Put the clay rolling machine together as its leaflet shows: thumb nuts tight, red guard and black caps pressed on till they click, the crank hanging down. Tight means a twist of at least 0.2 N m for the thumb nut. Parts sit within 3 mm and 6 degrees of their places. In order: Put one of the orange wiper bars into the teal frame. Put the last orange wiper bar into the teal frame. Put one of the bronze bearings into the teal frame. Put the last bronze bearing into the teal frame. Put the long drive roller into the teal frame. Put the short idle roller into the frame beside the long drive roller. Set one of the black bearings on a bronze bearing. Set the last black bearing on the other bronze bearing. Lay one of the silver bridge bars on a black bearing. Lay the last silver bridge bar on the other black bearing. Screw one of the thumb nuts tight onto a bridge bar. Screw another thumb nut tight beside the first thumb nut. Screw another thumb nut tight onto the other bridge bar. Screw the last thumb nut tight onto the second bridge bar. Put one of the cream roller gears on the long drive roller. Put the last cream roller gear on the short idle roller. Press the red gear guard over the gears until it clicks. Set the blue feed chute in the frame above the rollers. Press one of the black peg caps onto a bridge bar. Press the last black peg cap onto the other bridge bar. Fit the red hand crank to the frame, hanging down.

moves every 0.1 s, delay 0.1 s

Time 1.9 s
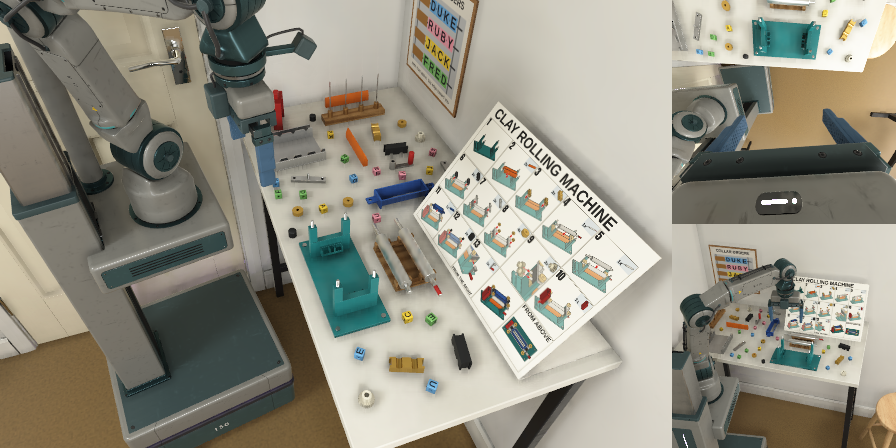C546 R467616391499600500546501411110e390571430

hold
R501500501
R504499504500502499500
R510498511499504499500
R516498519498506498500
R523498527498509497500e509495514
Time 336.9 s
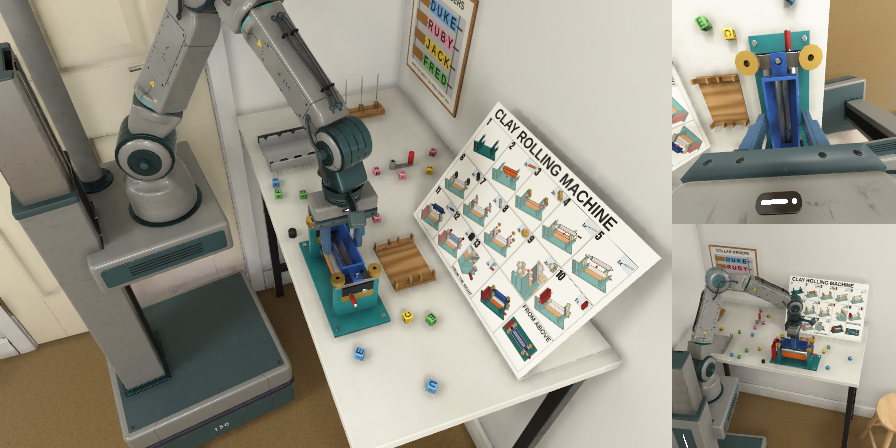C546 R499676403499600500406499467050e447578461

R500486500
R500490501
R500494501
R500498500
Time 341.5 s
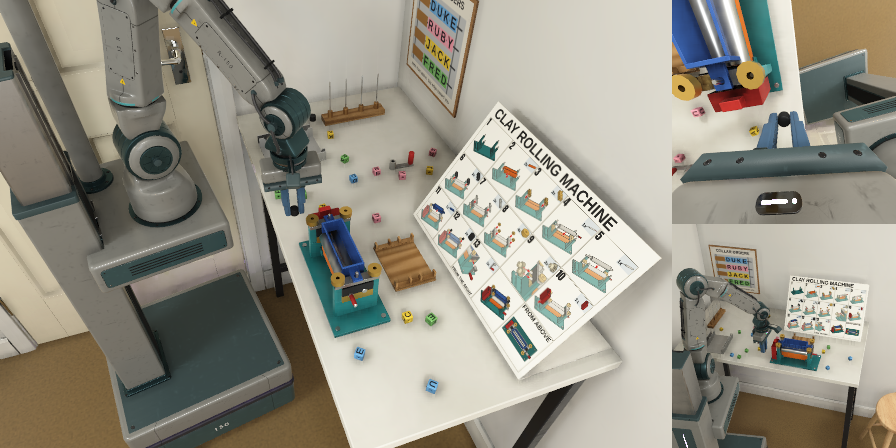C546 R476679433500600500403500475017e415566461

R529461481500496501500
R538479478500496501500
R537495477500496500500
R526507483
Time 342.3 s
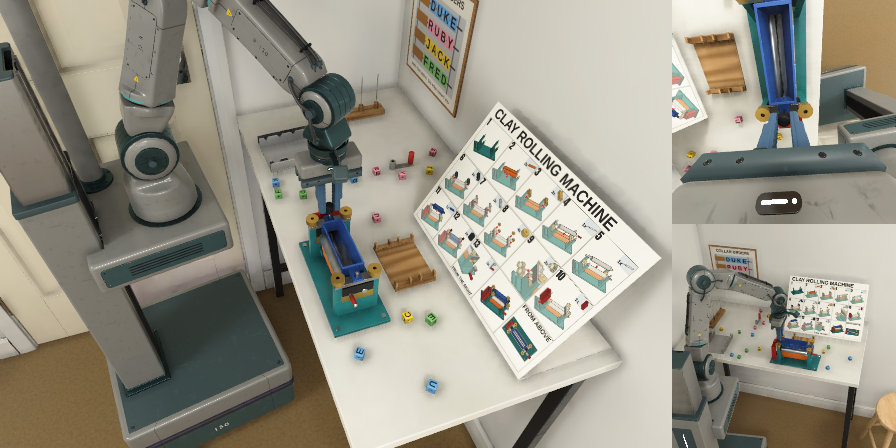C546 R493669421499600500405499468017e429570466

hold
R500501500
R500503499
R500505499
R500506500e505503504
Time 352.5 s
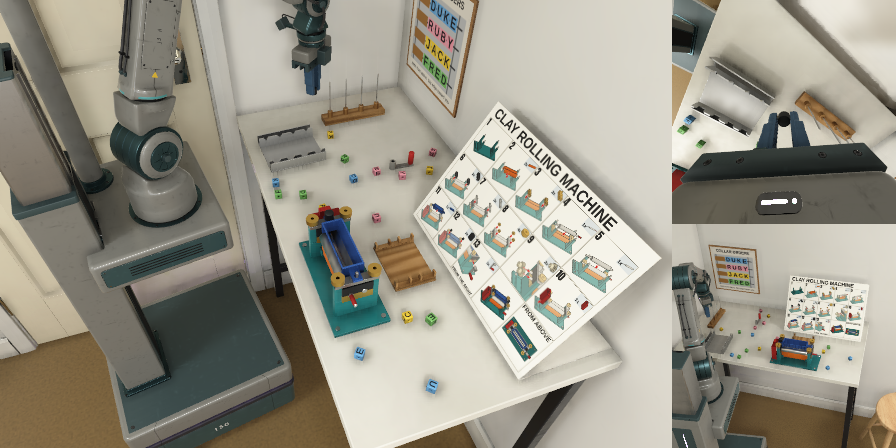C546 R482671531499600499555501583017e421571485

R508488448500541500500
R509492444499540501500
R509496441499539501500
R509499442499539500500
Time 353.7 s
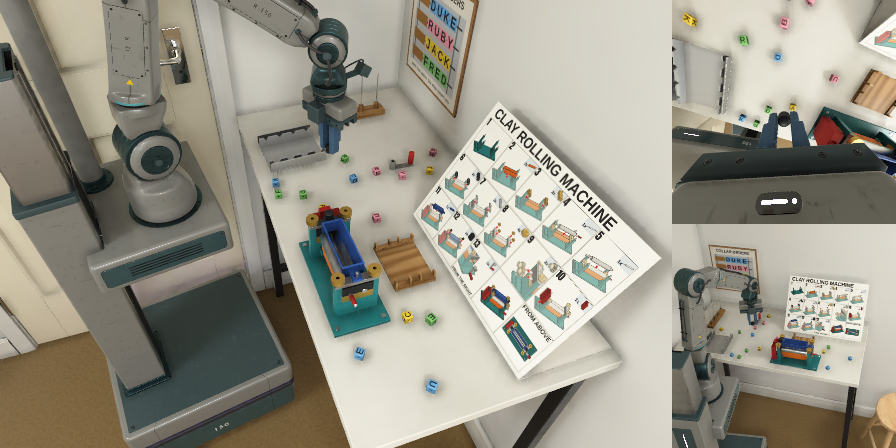C546 R494665460499600501563501423017e416567465

R509500443499542501500
R509500443500542500500
R509500442500542500500
R509500442499542500500
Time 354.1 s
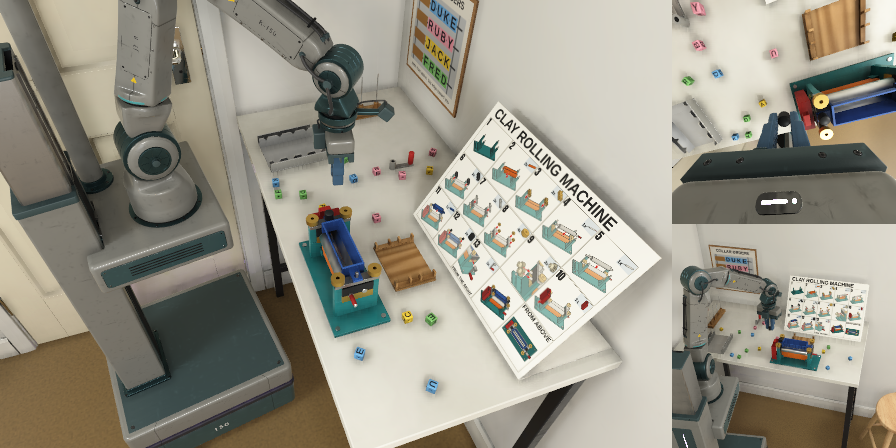C546 R498665436499600501505501400017e425569466

R509500443499542500500
R509500442500542500500
R509500442500542500500
R509501443499541500500e542524488
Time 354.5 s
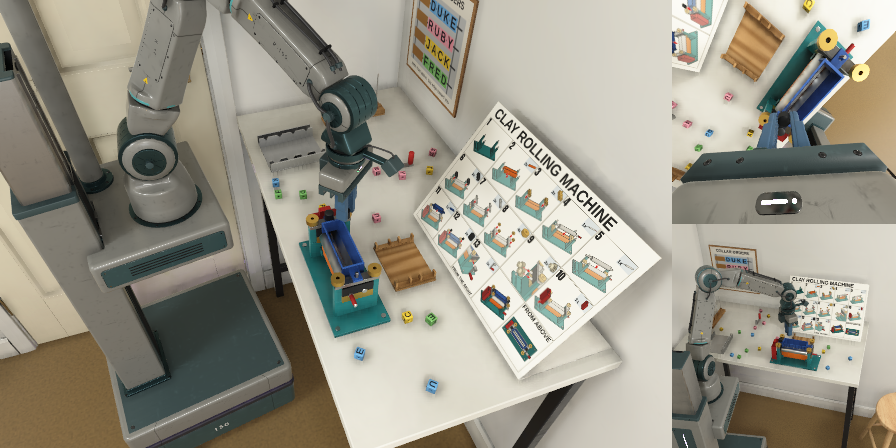C546 R501665411499600501445500417017e441575465

R508501448499539500500e539525486
R507502455499534499500
R504507471499521499500
R502511488500508500500
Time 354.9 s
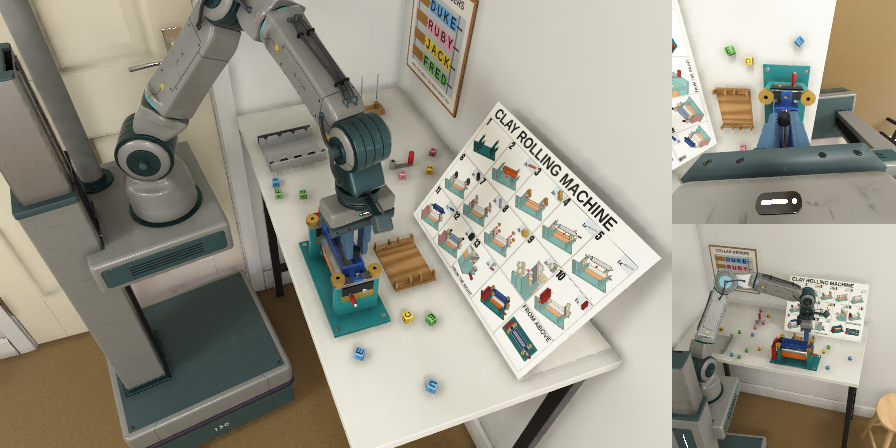C546 R505666388499600501408499461017e458586459

R501508498500502500500
hold
hold
hold
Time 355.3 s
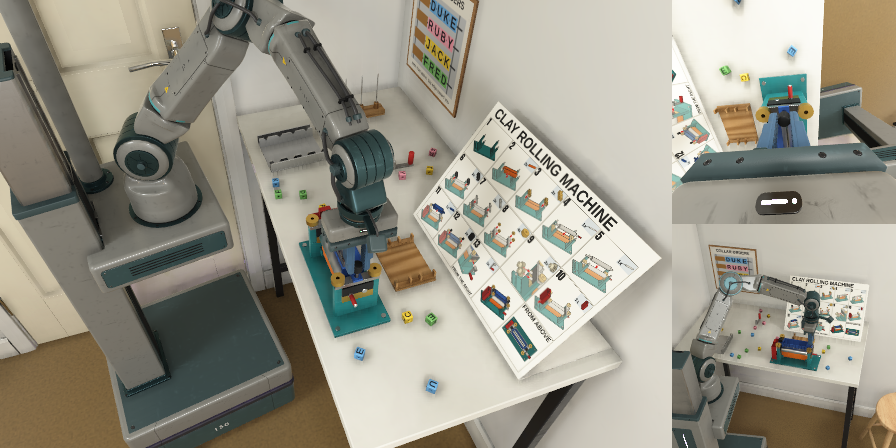C546 R506669385499600501405500468017e460588457

R500501500
R500502500
R499504501
R499505501
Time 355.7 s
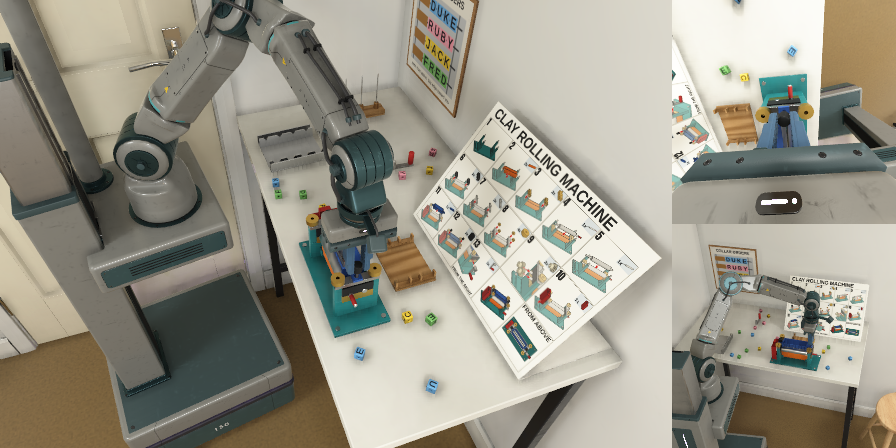C546 R506669385499600500405500468017e461588457

R500506500
R500506500
R500505500
R500504500
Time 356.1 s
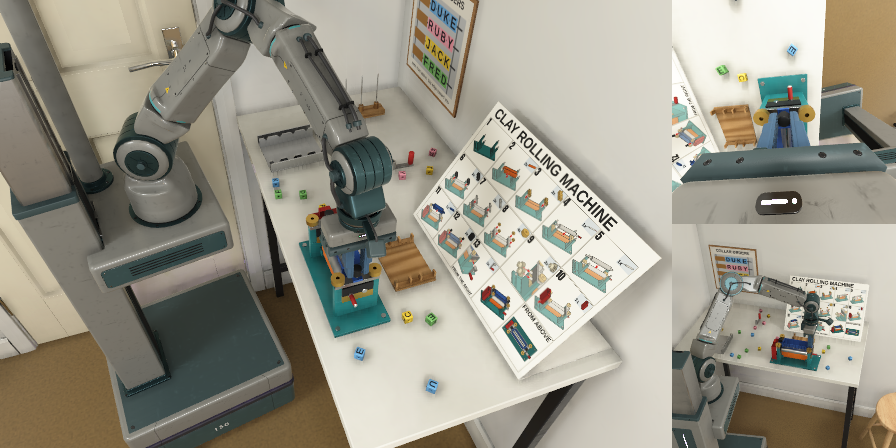C546 R506672385499600501405499468017e461589457

R500505500
R500505500
R500505500
R500507500
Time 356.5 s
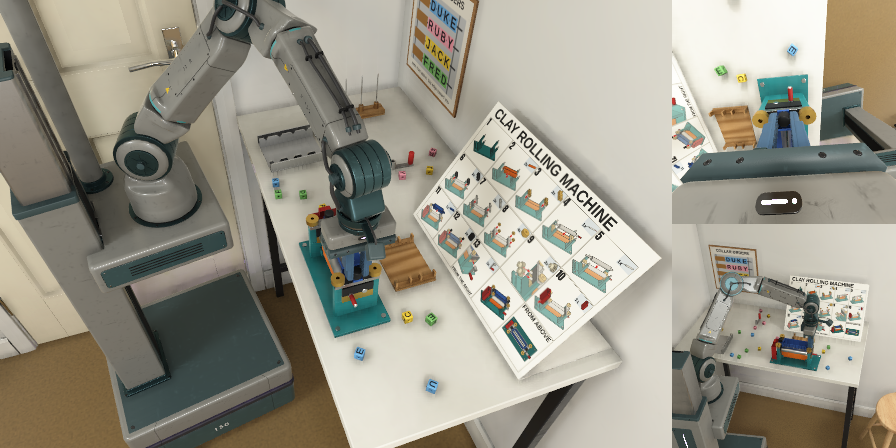C546 R506673385500600500405500468017e462589457

R500509500
hold
hold
R500507501
R500506501
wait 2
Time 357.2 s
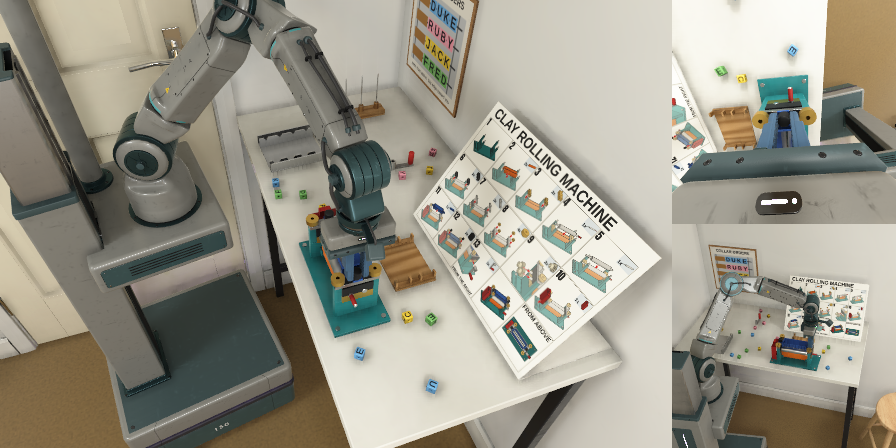C546 R506673385500600500405500468017e462589457

R501500500500500500500
hold
hold
hold
R500500500500500500514
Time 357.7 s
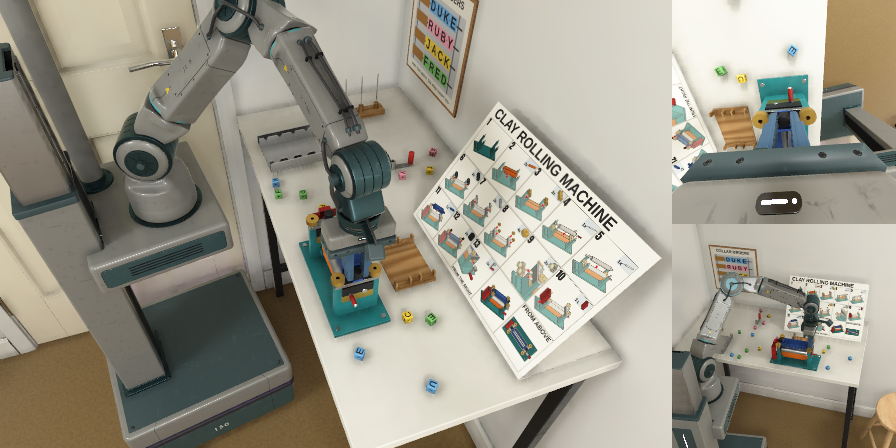C546 R506673385500600500405500468017e462589457

R500500500500500500504
hold
hold
R500498500
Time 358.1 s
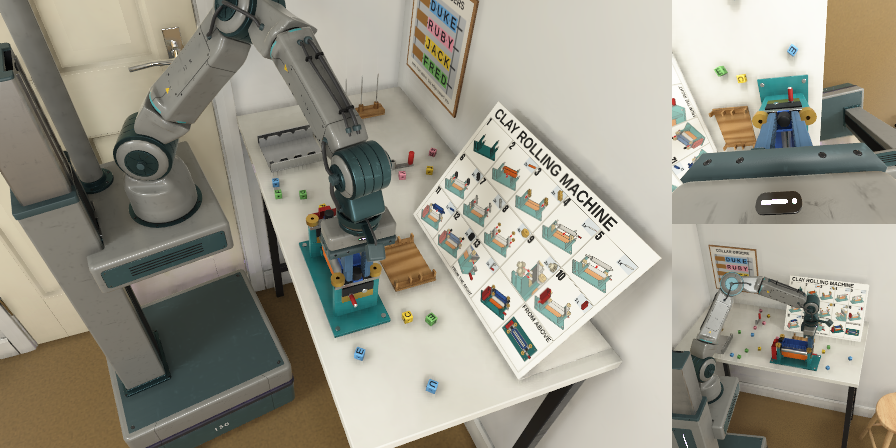C546 R506673385500600500405500468021e462589457

R500491500
R500486500
R499487500
R499492500
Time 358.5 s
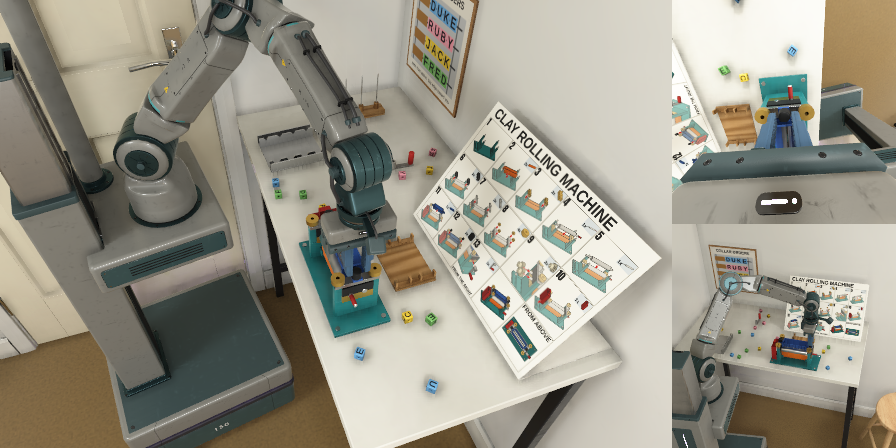C546 R506669385500600500405500468021e460588457

R500496500
hold
hold
R500488500
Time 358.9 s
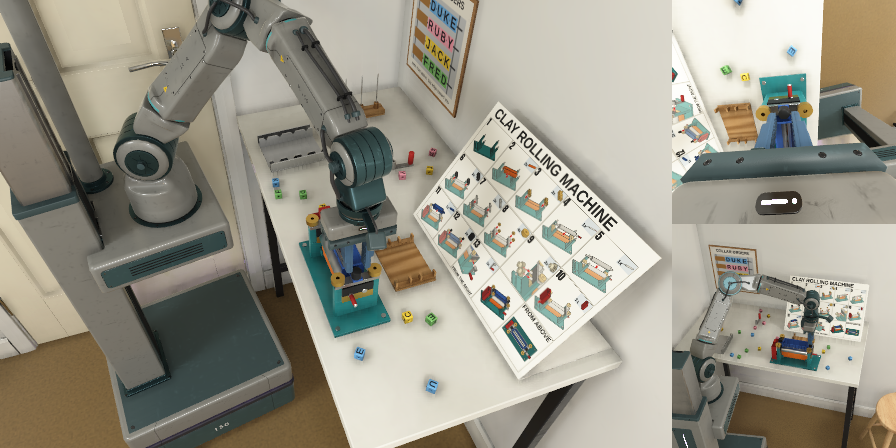C546 R506668385500600500405500468021e460587457

R500477500
R500475500
R500482500
R500490500
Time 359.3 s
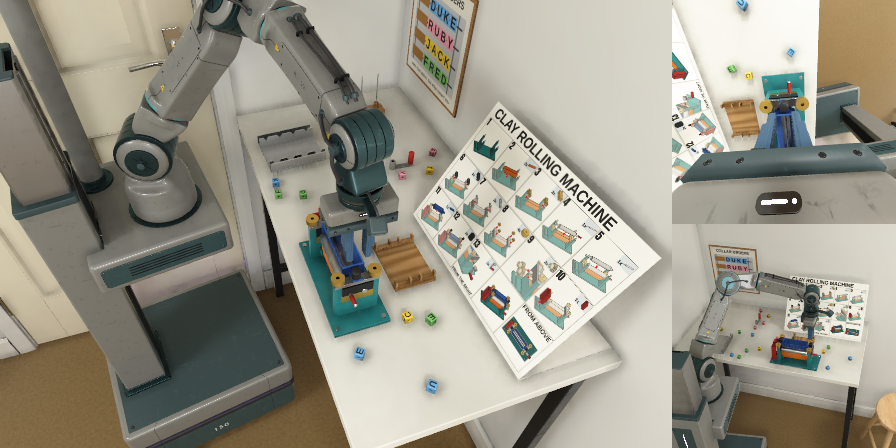C546 R506660385500600500405500468021e457585457

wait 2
R500500500
hold
R500497500e501498501
R500491500e501492501
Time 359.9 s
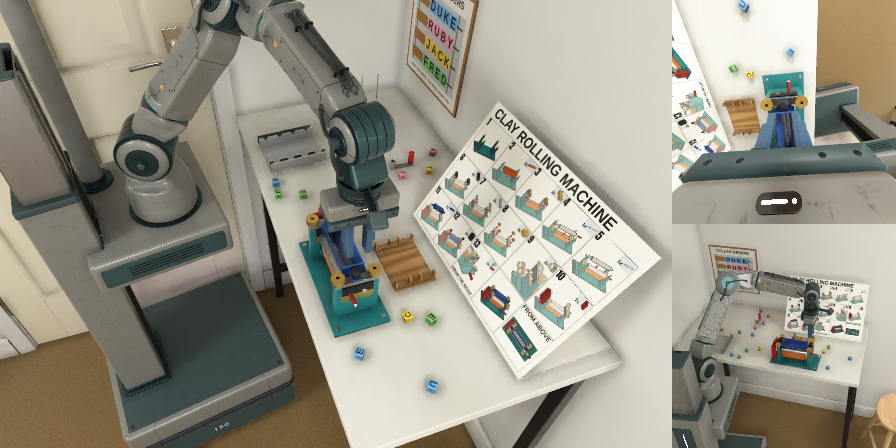C546 R506658385500600500405500468021e457585457

R500485500e501485501
R500479500e500480500
R500475500e499478500
R500474500e498478500
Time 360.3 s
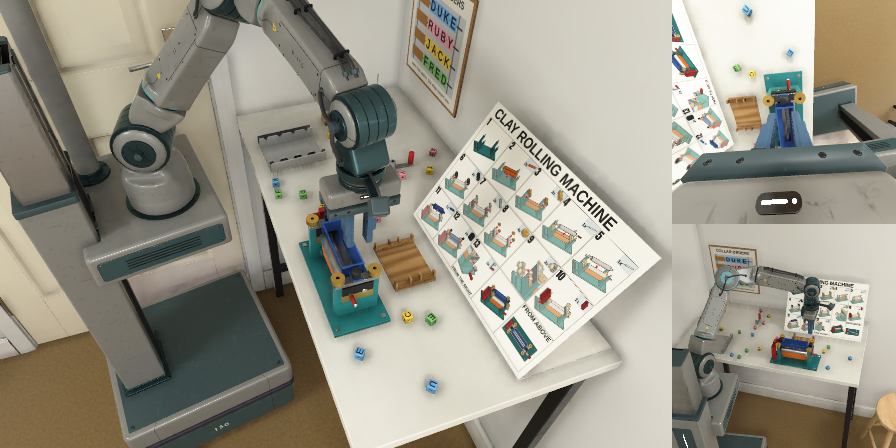C546 R506650385500600500405500468021e457579457

R500478500e499479500
R500480500e500480500
R500480500e500480500
R500479500e500480500
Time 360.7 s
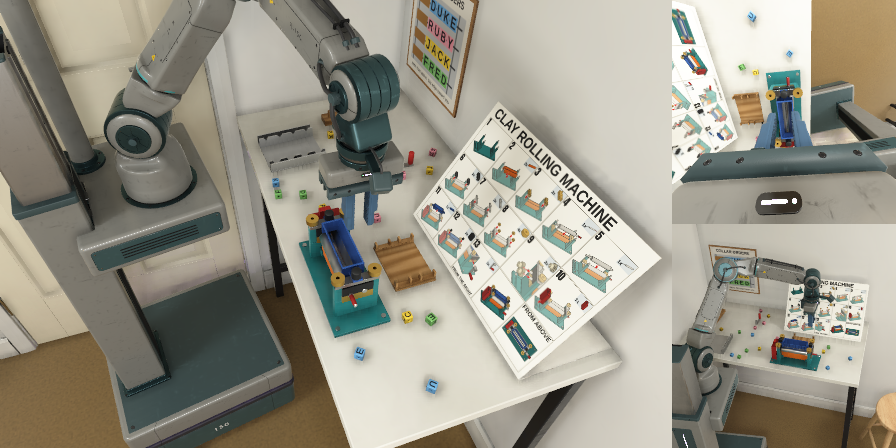C546 R506640385500600500405500468021e457570457

R500481500e500480500
R500481500e500480500
R500480500e500480500
R500479500e500480500
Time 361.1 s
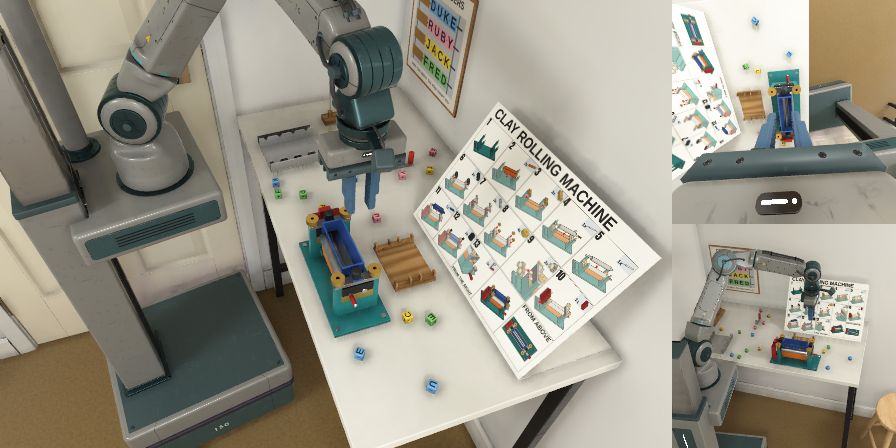C546 R506632385500600500405500468021e457561457

R500481500e500480501
R500480500e500479500
R500480500e500479500
R500480500e500479500
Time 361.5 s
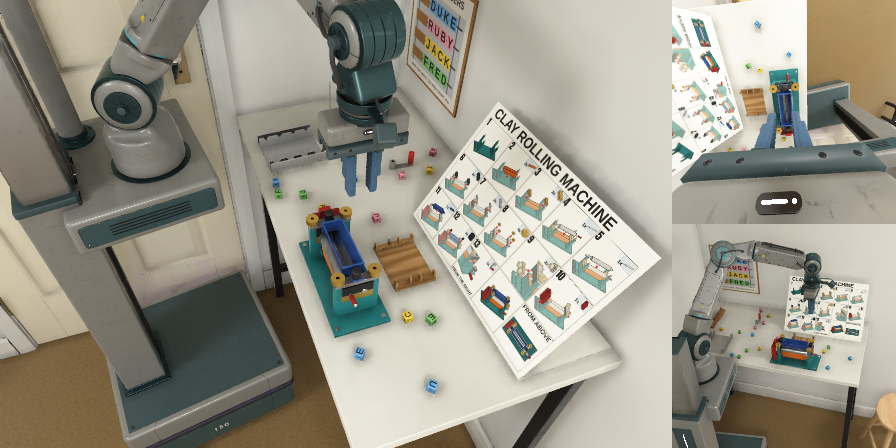C546 R506623385500600500405500468021e457553457

R500483500e501480501
R500488500e502483501
hold
hold
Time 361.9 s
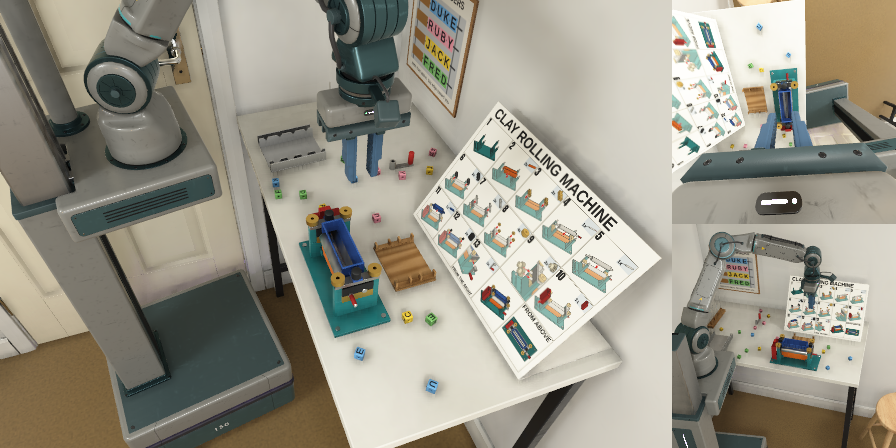C546 R506617385500600500405500468021e457544457

hold
hold
hold
R502506511502503498509
R506514524504506497500
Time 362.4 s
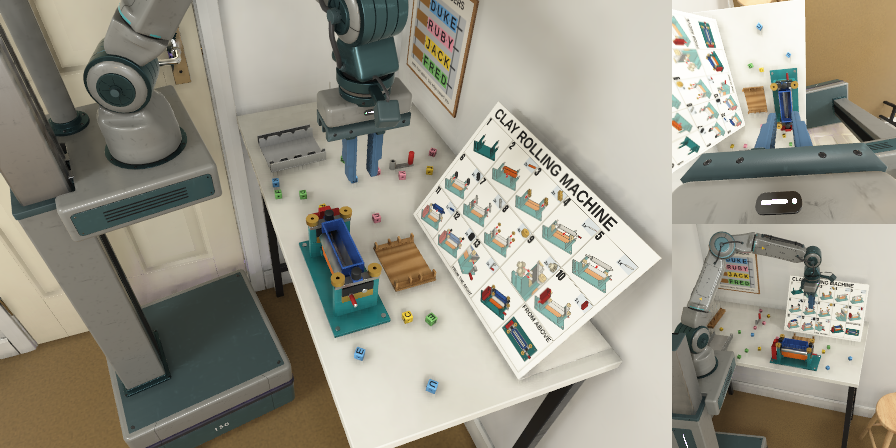C546 R506617385500600500405500468021e457544457

R509523539506510496500
R512529548508513494500
R513532552510514494500
R513532553510514495500
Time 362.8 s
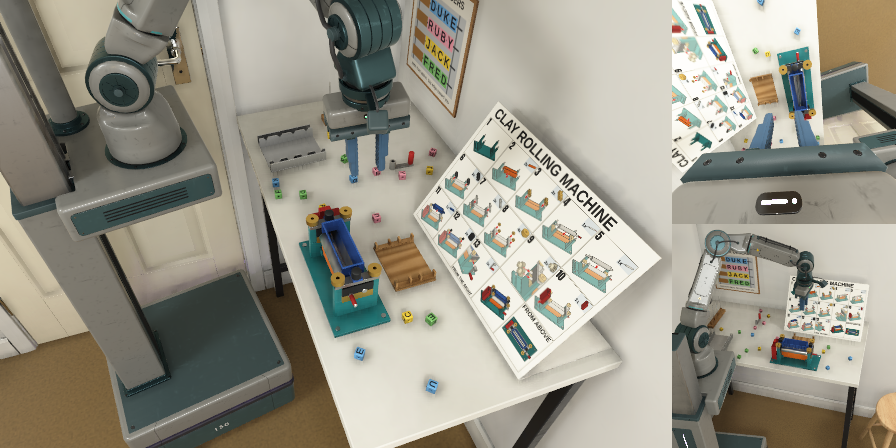C546 R509626400507599508402508482030e455542463

R514532553510515495500e499501517
R514532553511515495500e501502516
R513532553512514496500e502503513
R513532552512513496500e503504511
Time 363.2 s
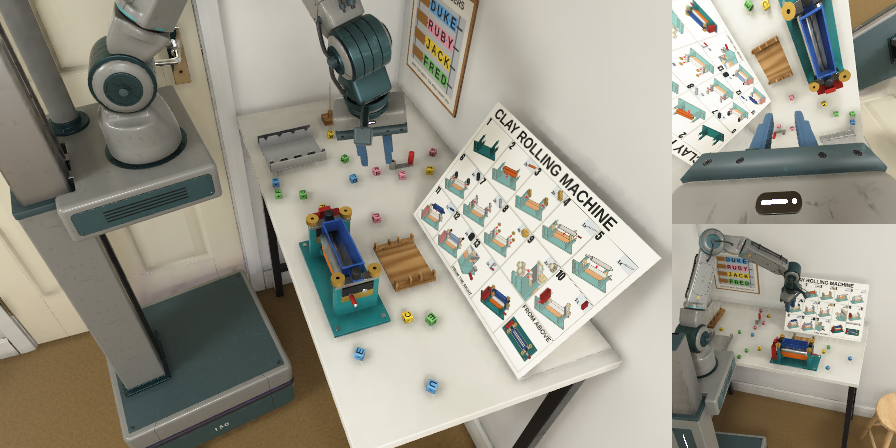C546 R515640423517596521401516505030e454542470

R513532552512513496500e505506511
R513531553512513497500
R513531553512513498500
R513531552513513498500
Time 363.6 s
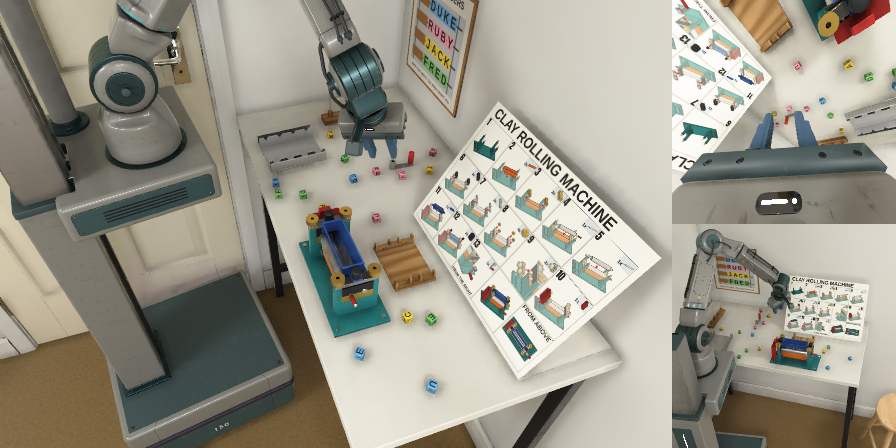C546 R521654446527590533406518528030e457545475

R513531552514513498500
R513531552514512498500
R513531552514512498500e519521514
R514531552514511499500
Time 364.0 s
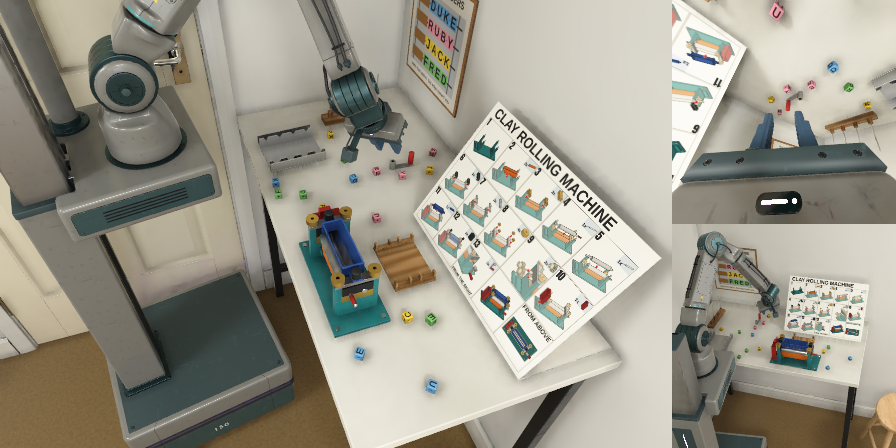C546 R526668468536582544413512548030e463551479

R513530549514510500500
R511527542513509499500
R507522526508506499500
R503516512
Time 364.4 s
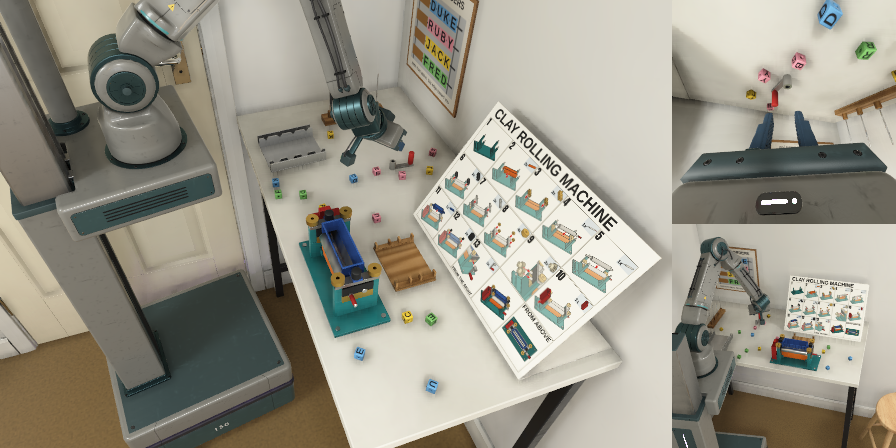C546 R531681489544573553422502563030e471562485

R501509503
hold
hold
hold
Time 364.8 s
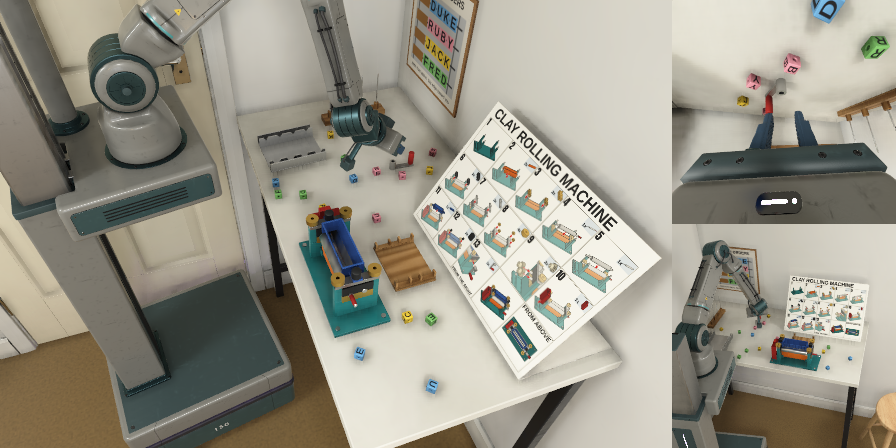C546 R532686492545571554424500564030e473566486

R500508499
R501517498
R501522499
R500521500
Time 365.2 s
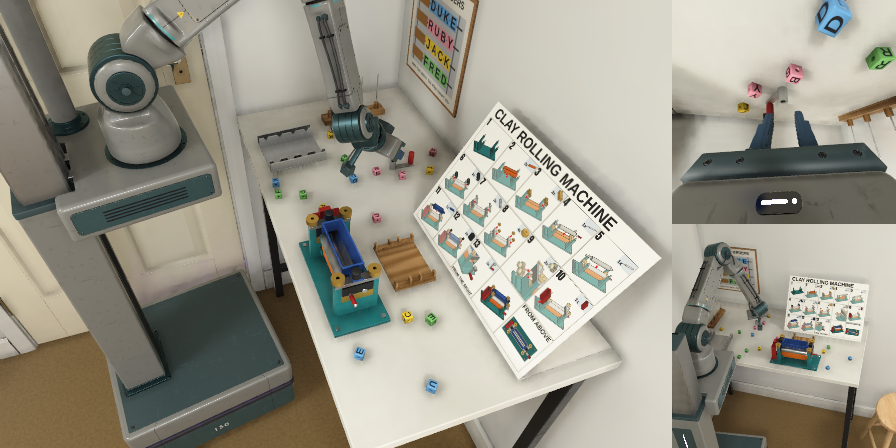C546 R532690492545571554423500564030e475569486

R499517500
R500513499
R500508499
R500503500
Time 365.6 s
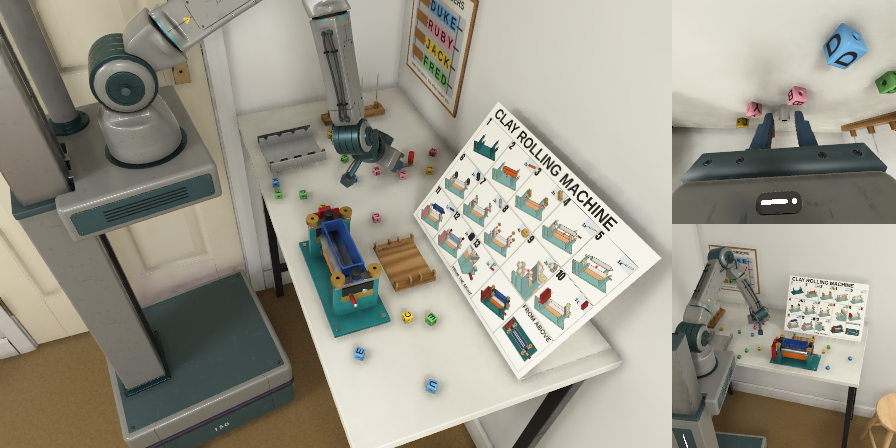C546 R532697491545571554423500564030e479575487

hold
R500500500501500500470
R500500500
hold
